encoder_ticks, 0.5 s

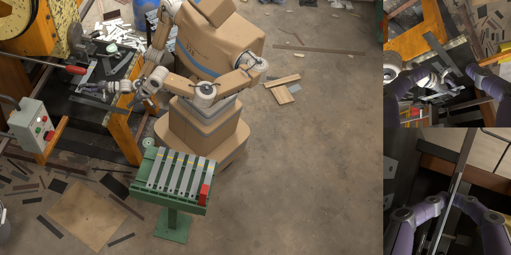R joints 22 3 -26 61 64 -5 2, 547 -417 43, 75 -67 -3, 21 19 96, 0, tips 0 -4 145, 0 9 146. L joints 99 -3 -81 67 -71 1 -15, 461 -65 175, 14 -45 -88, 99 11 10, 46, tips 0 32 146, 0 -31 146. Torso joints 321. Base. Camera 1111 885 1655, -42 -37 -83, -71 70 5
2299,2087,1753,2742,2771,1995,2075,0,0,-4,145,0,9,146,3169,2010,1123,2806,1235,2058,1880,46,0,32,146,0,-31,146,321,0,0,2048

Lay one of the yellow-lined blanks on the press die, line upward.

2335,2119,1801,2615,2690,2067,2185,0,0,24,127,0,-31,116,3169,2011,1123,2808,1235,2058,1880,46,0,32,146,0,-31,147,321,0,0,2048
